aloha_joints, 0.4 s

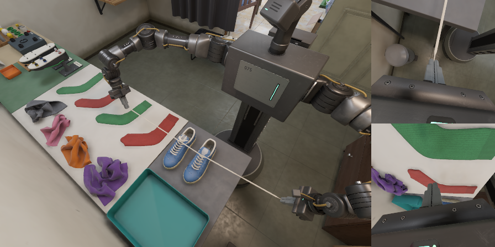R joints 104 69 -116 66 -68 36 -8, 510 -580 137, 20 43 -88, -96 -10 -26, 0. L joints 100 71 -106 122 -62 12 58, 417 345 128, 5 -41 -91, -99 -10 0, 0. Torso joints 718. Base. Camera 767 148 920, -41 -39 -83, -65 76 -4
[1.742, 1.240, -1.846, 2.126, -1.089, 0.214, 1.013, 0.00, 1.814, 1.208, -2.023, 1.146, -1.194, 0.628, -0.143, 0.00, 0.718, 0.000, 0.000, 0.000]

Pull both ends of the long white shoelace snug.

[1.746, 1.262, -1.844, 2.113, -1.104, 0.229, 0.982, 0.00, 1.813, 1.189, -2.042, 1.086, -1.206, 0.658, -0.186, 0.00, 0.718, 0.000, 0.000, 0.000]
